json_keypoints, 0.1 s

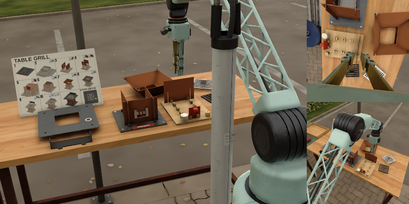R 968 -20 170, -2 1 -100, 100 0 -2, 26. Camera -765 568 852, 88 -23 -42, -27 -96 -5
{"arm": {"points": [969.7, -21.0, 290.3, 944.8, -19.7, 170.7, 990.8, -19.8, 170.0]}}

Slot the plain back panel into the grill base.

{"arm": {"points": [968.2, -19.4, 281.3, 944.9, -19.5, 161.4, 990.9, -19.7, 161.3]}}
